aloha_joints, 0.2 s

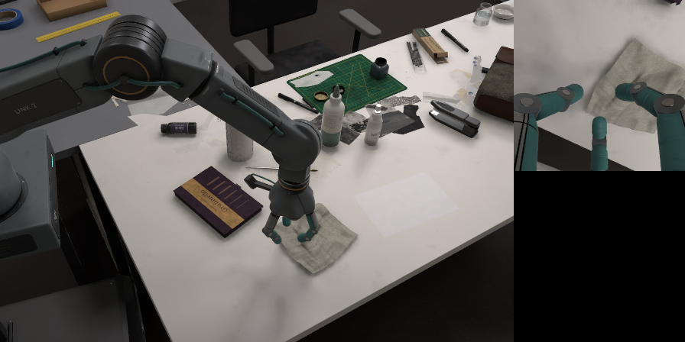R joints 19 60 71 -16 59 -52, 643 -205 824, -1 0 -100, 95 30 -1, 41, tips 0 -28 147, 25 14 147, -25 14 147. Torso joints 519. Camera 373 -811 1683, 22 66 -71, 95 -31 0
[0.336, 1.040, 1.236, -0.280, 1.022, -0.907, 0.29, 0.000, -0.028, 0.147, 0.025, 0.014, 0.147, -0.025, 0.014, 0.147, 0.519]

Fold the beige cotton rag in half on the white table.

[0.326, 1.113, 1.203, -0.303, 1.007, -0.839, 0.29, 0.000, -0.029, 0.147, 0.025, 0.014, 0.147, -0.025, 0.015, 0.147, 0.519]
